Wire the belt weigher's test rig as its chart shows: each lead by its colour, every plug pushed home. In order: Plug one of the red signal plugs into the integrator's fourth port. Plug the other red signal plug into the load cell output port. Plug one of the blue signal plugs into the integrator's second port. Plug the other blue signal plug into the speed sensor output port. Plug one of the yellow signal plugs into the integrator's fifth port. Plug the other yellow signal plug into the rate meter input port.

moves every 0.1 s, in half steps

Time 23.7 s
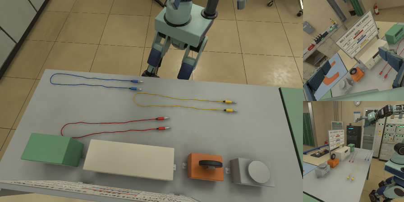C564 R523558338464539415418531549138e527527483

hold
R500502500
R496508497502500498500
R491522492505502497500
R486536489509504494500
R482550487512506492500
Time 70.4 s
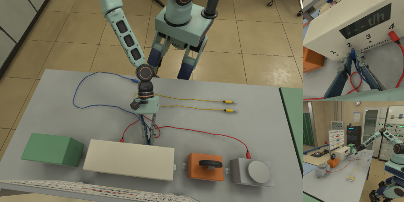C564 R490673291506561421403522510013e455578408

R495498471
hold
hold
R497498493
R500500502
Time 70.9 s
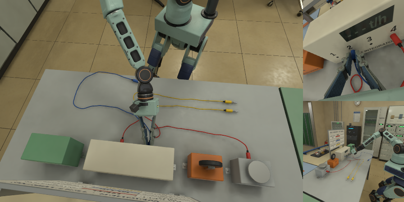C564 R490673289506561421403522510013e455579408

R499500504
hold
hold
R500500502500500500511
hold
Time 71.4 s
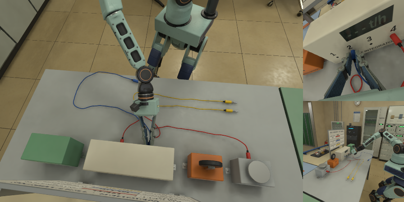C564 R490674289505560420403521510014e453580409

hold
hold
R498490512
R496472534
R495458558500494502500
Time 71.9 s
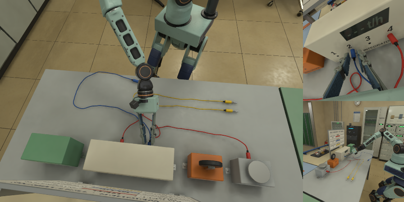C564 R489671293505560420403521510024e453577412

R496454577498488502500
R492462590498480502500
R484474597497472504500
R474486597497464506500
R469494590497462506500
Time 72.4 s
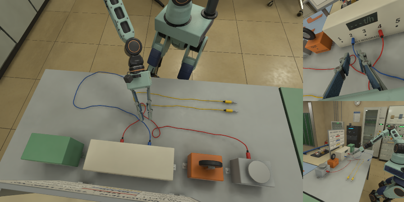C564 R485662317519559421402518489024e448570439

R466498585497460504500
R465502583497460504500
R461504580497462506500
R461504578497462506500e496524564
R461504578497460506500e496528554
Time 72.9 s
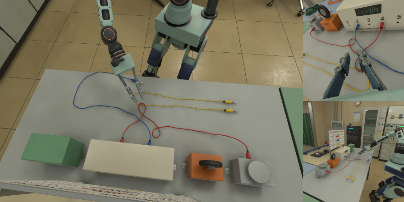C564 R476662339542558431411512456024e446575463

R461504578497460506500e496528544
R463506579497460506500e496524532
R461508578499462506500e496524522
R461510578499462506500
R461514578497460506500
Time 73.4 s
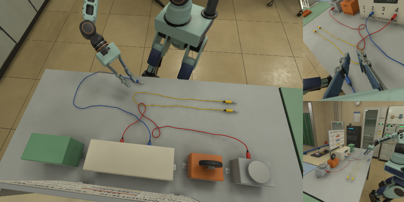C564 R465664361561560448432506427024e445581472

R461522578497460506500
R461530578499462506500
R467534569499466504500e489534496
R474534554499474504500
R484528534500482502500
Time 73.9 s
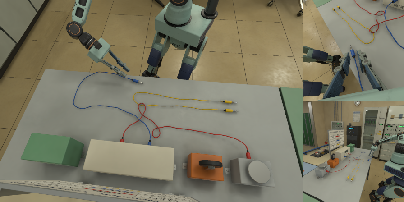C564 R456671380572561467457501410024e443589473

R493514515
hold
hold
hold
R516512489500498500500
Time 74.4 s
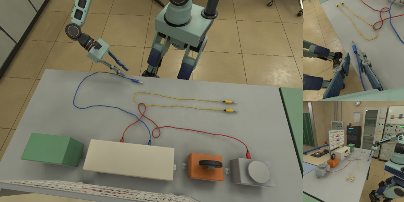C564 R455673382573562470461501408024e442590472

R534524480
R543532475500496500500
R540536479
R530534483e494520491
R520526491e495520495
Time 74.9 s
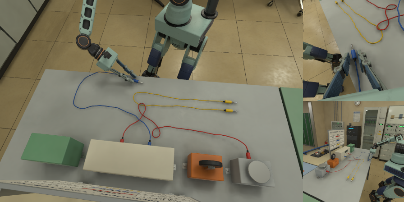C564 R465682376574561471463501407024e440594467

R511516496
hold
hold
R500502500500498500476
hold
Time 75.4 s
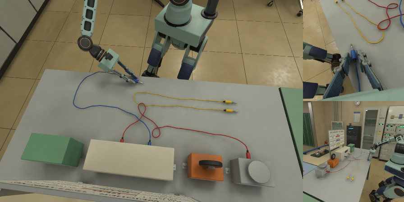C564 R466683376574561472464501407022e440595467

hold
hold
hold
hold
hold
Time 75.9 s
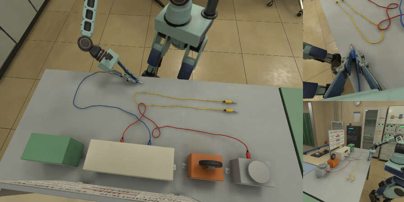C564 R466683376574561472464501407013e440596467

hold
R502474498502502500500
R505448495502504500500
R522432482502510502500e516446513
R539430466504518501500e520442514
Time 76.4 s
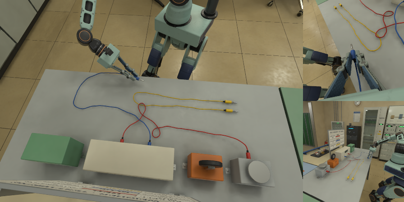C564 R469672373571563468458502409013e442588468

R555438455508524501500e522438504
R567454447508528501500
R576470441508532501500
R579480437508534501500
R579488435508534501500
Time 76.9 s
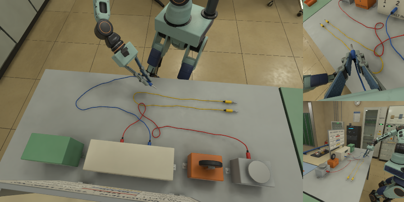C564 R488662357559568456434508425014e449570464

R579494435508534501500e522448445
R579498437506534501500e524454437
R579498435504534499500e528456426
R579500435503536496500e529462418
R577500435501536496500
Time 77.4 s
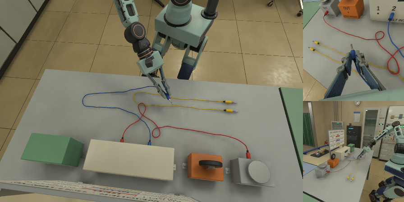C564 R510662340543570443414512450014e456557445

R577500435497536495500
R579500435495536495500
R577500437495534495500e537496395
R575502436493534493500e540506389
R571506434493534493500e541522388
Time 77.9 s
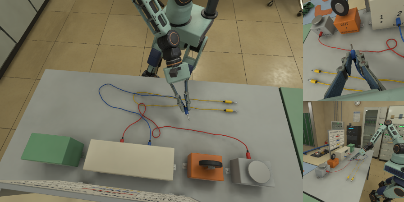C564 R531662322526565429403516480014e465554418

R569510431493532493500e543536386
R563516432493530495500e549544389
R555524431493528495500
R545532431495524495500
R537538433497520495500
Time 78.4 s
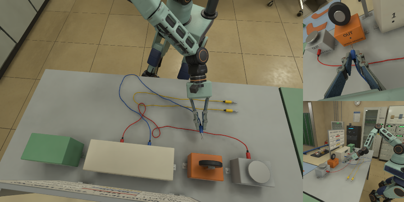C564 R546668303509560421402521504014e478567389

R524536445498514498500
R513532460500510500500
R504518478
hold
R498500500
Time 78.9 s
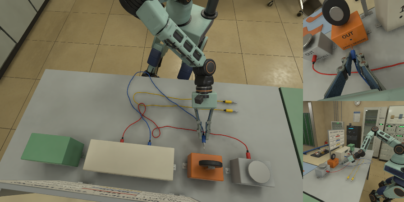C564 R548673296505560420403521510014e483575380

hold
R500502498
R498500487502500498500
R496502477
R496502475502498498500
R496502477502498500500
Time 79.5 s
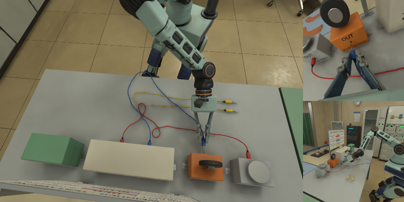C564 R548674292506561421403522510014e484576380

R497500481
R499498482
R496498475
R496498469
R496496467
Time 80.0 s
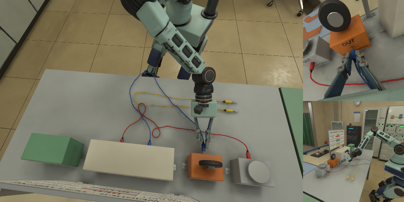C564 R547674286506562422403522510014e485576379

R495496462
R494496464
R494498468
hold
hold
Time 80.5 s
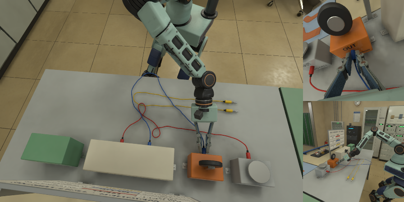C564 R547673283507563422403522509013e486576378

R498500491
R500500500
R500500502
hold
R500500500
hold
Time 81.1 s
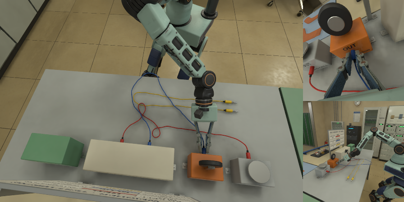C564 R547673283506561421403521509014e486577378

R500500500500502500511
hold
hold
hold
R501498504
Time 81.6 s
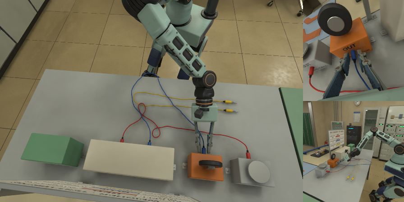C564 R547673283505561421403521510025e486577378

R500482522500498500500
R498462542500496500500
R507452564498488502500
R517456576498478502500
R522468571497470504500
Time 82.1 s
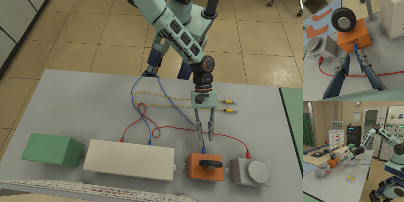C564 R549664296512560421402521501025e481567387

R522480557497464504500
R523492543497462504500
R520496534497462504500
R521500530495462503500
R520502526495462503500
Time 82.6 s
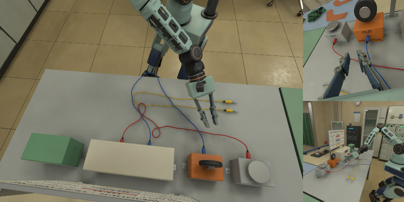C564 R554662308536559427407516467025e472565396

R518502524497462504500
R516502525497462504500
R516502525495462503500
R516502525495462503500
R518502524497464504500
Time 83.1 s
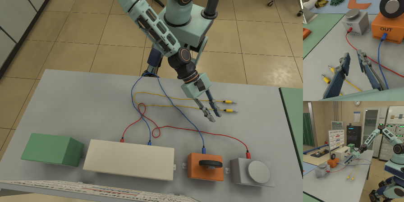C564 R559662315557558442424511436025e464570401

R518502524497464504500
R518504524495462503500
R518504526495462503500
R516504525497462504500
R518508526497462504500
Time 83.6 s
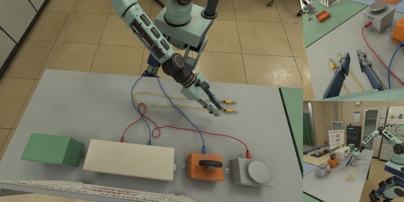C564 R563663322572559463451506413025e461575401

R518514526497464504500e495532485
R518518526497464504500e495536481
R516524525495464503500e505532474
R516530525495466503500e507532473
R514532523497472504500
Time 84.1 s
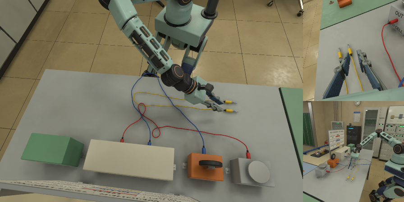C564 R568669329578561487482501402025e462583395

R510526514500480502500
R505514507500488502500
hold
R500500500
hold
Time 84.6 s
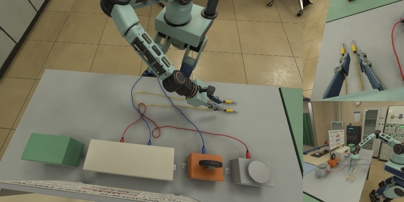C564 R569673331578562495493500400025e463586392

R502502498
R521512498500502500500
R540524495
R549534497500502500500
R546536494500504500500
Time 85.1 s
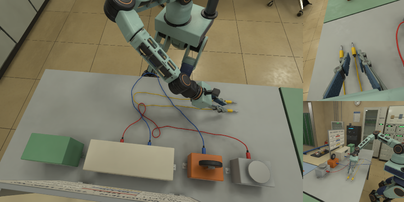C564 R576677330578562494492501400025e467589387

R535532496
R523526498
R510516500
R504508499
hold
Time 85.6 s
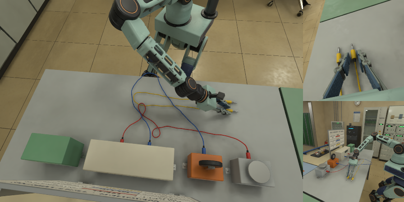C564 R582683330578562493490501400025e470593383

hold
R500502500500500500476
hold
hold
hold
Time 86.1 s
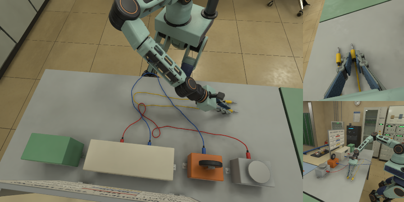C564 R582683329579561492490500400014e470593383

hold
hold
hold
hold
R494474501
